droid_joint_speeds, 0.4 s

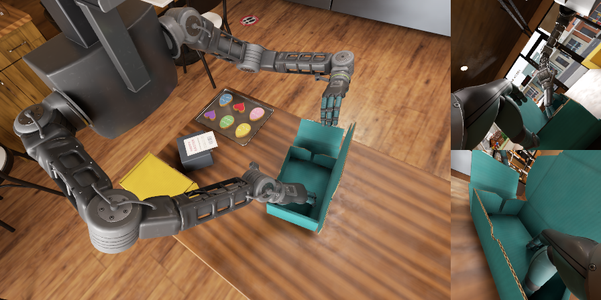R joints 86 12 -115 81 63 -31 43, 562 88 16, 1 1 -100, 68 73 1, 96, tips 15 -12 123, 21 104 125, 4 107 125, -13 107 121. L joints 14 40 5 82 121 -82 -91, 537 330 159, 37 -66 -65, -4 69 -72, 73, tips 14 -3 125, 21 -90 126, 4 -91 125, -13 -91 122. Torso joints 324. Base. Camera 698 -240 839, -45 36 -82, 77 63 -14

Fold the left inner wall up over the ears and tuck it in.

[0.00, 0.00, 0.00, 0.00, 0.00, 0.00, 0.00, 0.00, 0.000, 0.000, 0.000, 0.000, 0.000, 0.000, -0.001, -0.003, -0.001, 0.000, 0.000, 0.000, -0.02, 0.09, 0.04, -0.14, 0.07, -0.14, 0.11, 0.14, 0.002, 0.013, 0.000, 0.000, -0.012, 0.000, 0.000, -0.012, 0.000, 0.000, -0.015, 0.000, 0.000, 0.000, 0.000, 0.000]
